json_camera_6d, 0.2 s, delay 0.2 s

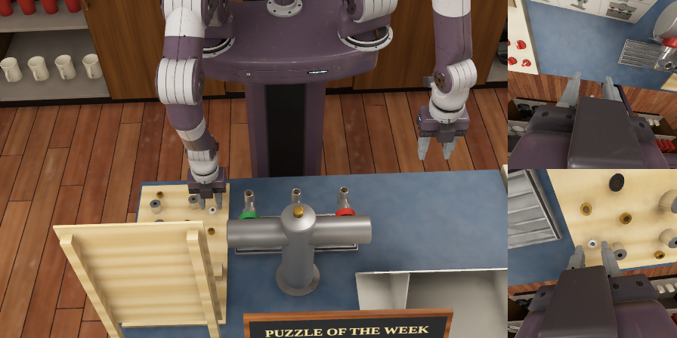R -114 91 1604, 5 64 77, -100 4 4, 33. L 398 -39 1325, 5 64 77, -100 2 5, 44. Base. Camera 1326, -5 -64 -76
{"right": {"position": [-0.114, 0.091, 1.604], "rotation": [0.002, 0.770, -0.638, -0.999, 0.036, 0.041], "gripper": 0.033}, "left": {"position": [0.398, -0.039, 1.325], "rotation": [-0.011, 0.770, -0.638, -0.999, 0.025, 0.047], "gripper": 0.044}, "base": [0.000, 0.000, 0.000]}

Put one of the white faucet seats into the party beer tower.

{"right": {"position": [-0.115, 0.106, 1.625], "rotation": [0.001, 0.770, -0.638, -0.998, 0.036, 0.041], "gripper": 0.033}, "left": {"position": [0.399, -0.039, 1.325], "rotation": [-0.011, 0.770, -0.638, -0.999, 0.025, 0.047], "gripper": 0.044}, "base": [0.000, 0.000, 0.000]}
